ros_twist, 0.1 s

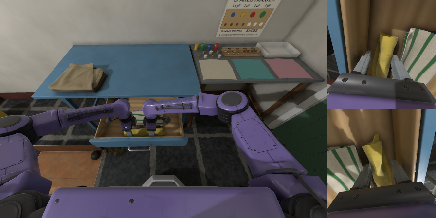R 429 67 729, -12 3 -99, -99 -1 12, 54. L 428 194 730, -13 -4 -99, 99 1 -13, 54. Base. Head 0 55. Camera 122 0 1399, 57 0 -82, 0 -100 0

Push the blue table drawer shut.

right_twist: {linear: {x: 0.009, y: 0.002, z: 0.060}, angular: {x: 0.00, y: 0.00, z: 0.00}}
right_gripper: {position: 0.054}
left_twist: {linear: {x: 0.004, y: -0.005, z: 0.053}, angular: {x: 0.00, y: 0.00, z: 0.00}}
left_gripper: {position: 0.054}
cmd_vel: {linear: {x: 0.000, y: 0.000}, angular: {z: 0.00}}
head: {pan: 0.00, tilt: 0.00}
